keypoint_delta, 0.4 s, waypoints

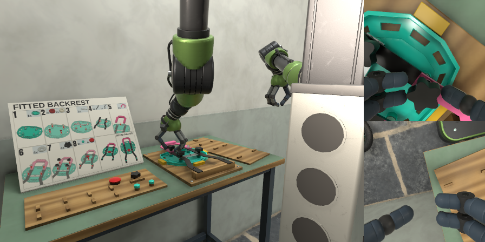R 429 132 1022, 0 100 0, -90 0 -44, 23, tips 0 -20 129, 12 20 131, -12 20 131. L -46 311 943, 1 100 -1, -91 1 42, 36, tips 0 27 129, 12 -26 131, -12 -26 131. Base. Camera 355, 0 19 98, 100 0 0

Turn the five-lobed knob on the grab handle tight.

R500500500496500499504500503t500500500i500499500m500499500 L500499500500500442496501562t500500500i500501500m500500500 B500500500
